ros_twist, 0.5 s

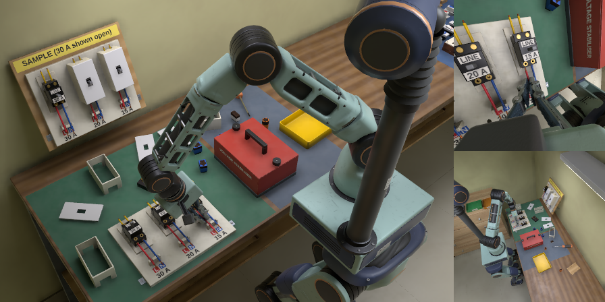R 278 310 843, 0 -42 -91, 0 -91 42, 3. Base. Camera -398 763 1920, 55 -44 -71, -62 -79 1

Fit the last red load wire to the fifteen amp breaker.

twist: {linear: {x: 0.019, y: 0.000, z: 0.000}, angular: {x: 0.00, y: 0.00, z: 0.00}}
gripper: {position: 0.000}
cmd_vel: {linear: {x: 0.000, y: 0.000}, angular: {z: 0.000}}
